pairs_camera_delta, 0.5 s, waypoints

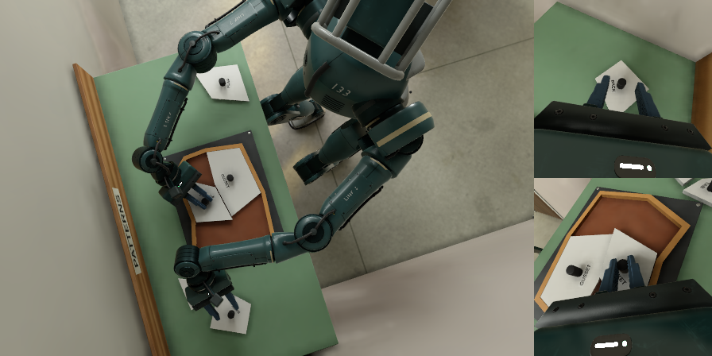R -175 66 1109, 59 54 60, -62 78 -9, 17. L -110 351 1049, 36 74 56, -88 48 -6, 46. Base. Camera 1154, 1 -11 -99

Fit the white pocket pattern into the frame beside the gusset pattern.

R: position x=-4 y=-8 z=+9 grip=-17 | L: position x=+0 y=+0 z=+0 | base forward=+0 left=+0 turn_left=+0.0
